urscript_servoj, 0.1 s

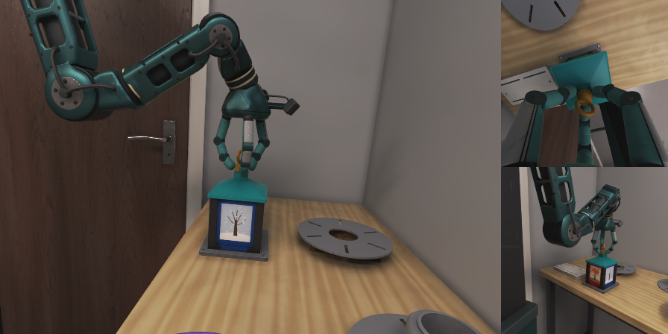R joints 16 8 116 24 -91 148, 448 -61 171, 0 0 -100, -92 -40 0, 30, tips 0 -24 152, 20 12 152, -20 11 152. Torso joints 833. Base. Camera 302 -603 275, 29 94 -19, 96 -28 7
servoj([0.2842, 0.1362, 2.0308, 0.4231, -1.5967, 2.5792])
rq_move(203)
set_thumb([0.000, -0.024, 0.152])
set_index([0.020, 0.012, 0.152])
set_middle([-0.020, 0.011, 0.152])
set_torso([0.833])
set_base([0.000, 0.000, 0.0000])

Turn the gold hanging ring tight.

servoj([0.3359, 0.1960, 1.9478, 0.6438, -1.7773, 2.2300])
rq_move(210)
set_thumb([0.000, -0.021, 0.153])
set_index([0.018, 0.011, 0.152])
set_middle([-0.018, 0.010, 0.153])
set_base([0.000, 0.000, -0.0003])
